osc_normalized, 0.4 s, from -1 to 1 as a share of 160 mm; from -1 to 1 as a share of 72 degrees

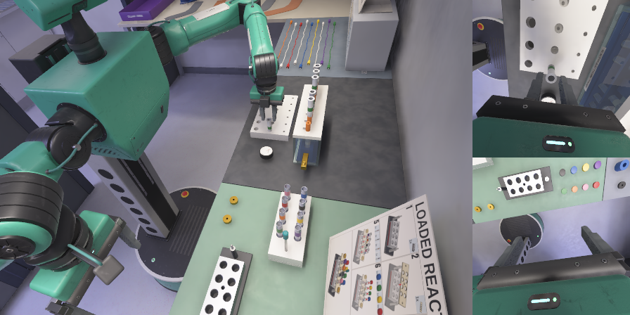R 381 -480 321, 0 0 -100, 0 -100 0, 110. L 482 206 96, 0 0 -100, 100 -1 0, 31. Base. Camera 680 -546 748, -30 61 -74, 95 28 -15

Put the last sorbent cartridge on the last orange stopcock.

[0.000, 0.000, 0.000, 0.000, 0.000, 0.000, -1.00, 0.000, 0.002, -0.117, 0.000, 0.000, 0.000, 0.44, 0.000, 0.000, 0.000]
